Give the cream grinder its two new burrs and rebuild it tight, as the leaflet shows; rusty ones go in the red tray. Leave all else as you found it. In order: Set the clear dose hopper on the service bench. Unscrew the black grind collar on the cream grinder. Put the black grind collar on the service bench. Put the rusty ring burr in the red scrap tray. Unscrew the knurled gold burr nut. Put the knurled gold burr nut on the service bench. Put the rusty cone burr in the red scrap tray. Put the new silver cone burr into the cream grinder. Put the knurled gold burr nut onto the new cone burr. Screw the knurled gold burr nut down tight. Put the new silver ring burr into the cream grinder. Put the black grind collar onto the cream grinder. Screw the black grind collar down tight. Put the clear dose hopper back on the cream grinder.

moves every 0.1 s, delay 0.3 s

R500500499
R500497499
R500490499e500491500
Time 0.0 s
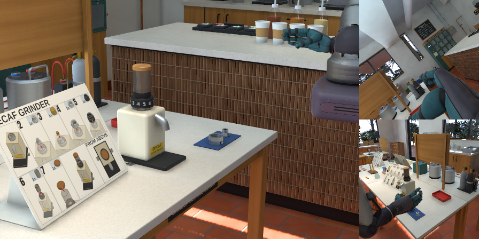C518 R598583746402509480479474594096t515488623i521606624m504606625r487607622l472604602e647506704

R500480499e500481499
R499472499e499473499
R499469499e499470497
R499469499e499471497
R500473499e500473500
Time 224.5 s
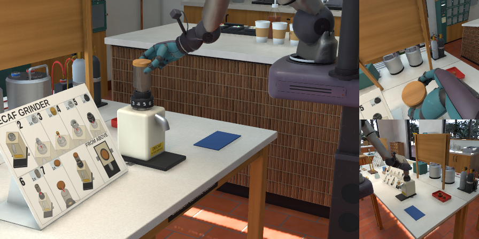C518 R470596681430565470461500592052t515512625i523578626m506579625r490543555l478542551e539488635

hold
hold
hold
Rt501514498i499492499m499494499
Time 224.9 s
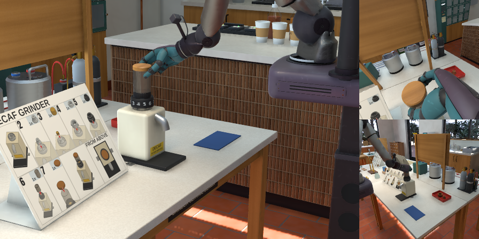C518 R470599681430565470461500592052t516512625i524578626m506579625r490543555l478542551e536490635

R501500500500501500500t500505500i500497500m500498500
Rt500499500i500501500m500501500
Rt500497500i500503500m500503500
Rt500495500i500505500m500505500
Rt499487500i500515500m500514500r500500503l501498503
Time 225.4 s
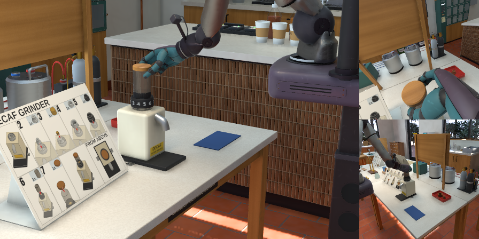C518 R470599681430565471461500592053t516512625i524579626m506580625r490543555l478542551e535491634

Rt499490500m500512500r500499504l501497505
Rt499495500i500507500m500507500r500498507l501498506
R504497502m500501500r500499503
R508494504i500499500r500500502l500500504
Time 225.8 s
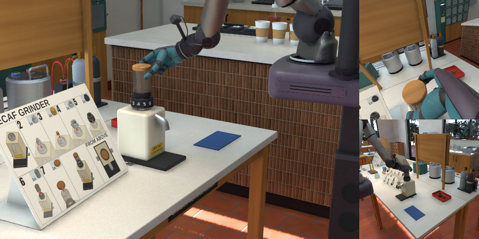C518 R470599681430565471462500592074t516502625i524591626m506591626r490542557l478541552e535491634

R515487507r500500502l500500502e513489503
R524478510l500500502e524480508
R532469513t500488499i500511499m500512500r500500502e537471512
R537462515t500488498i500512498r500500502e549465517
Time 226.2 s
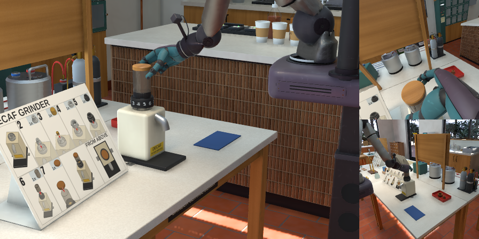C518 R471598682430565471462500592079t515500625i524594626m506594625r490541562l479539558e536490634

R539459516e560464518
R538456516e571465518
R533459514r500499501
R525467510
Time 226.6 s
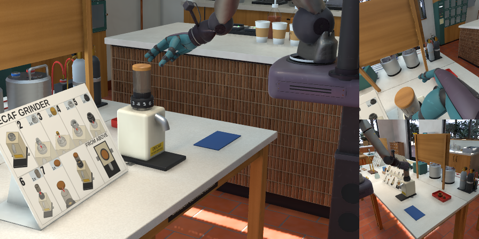C518 R481588686430565471462500592096t515490623i524603625m507605626r490541565l478539559e547482638

R517479507
R508489503
hold
R501499500
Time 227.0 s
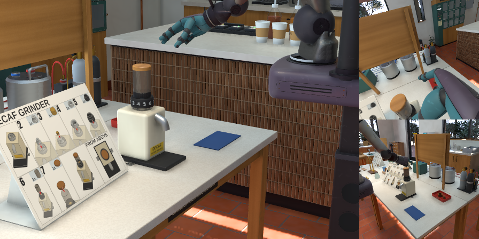C518 R492575690429565471462500592096t515488623i524602626m506606625r490540566l478539559e570471644

hold
hold
hold
hold
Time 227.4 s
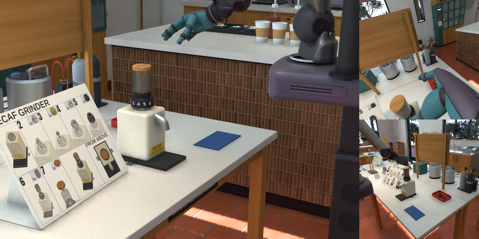C518 R493573691430565471462500592096t515488623i524602626m506606625r490540566l478539559e576470645

hold
hold
hold
hold
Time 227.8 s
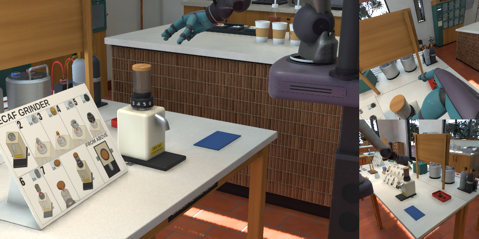C518 R493573690430565471462500592096t515488623i524602626m506606625r490540566l478539559e576470645

hold
hold
hold
hold
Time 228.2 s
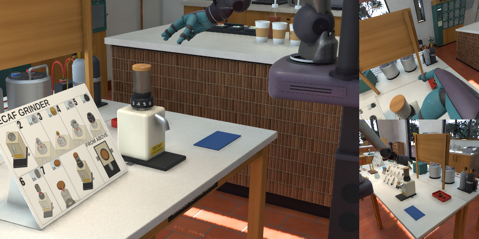C518 R493573690430565471462500592096t515488623i524602626m506606625r490540566l478539559e575470645

done
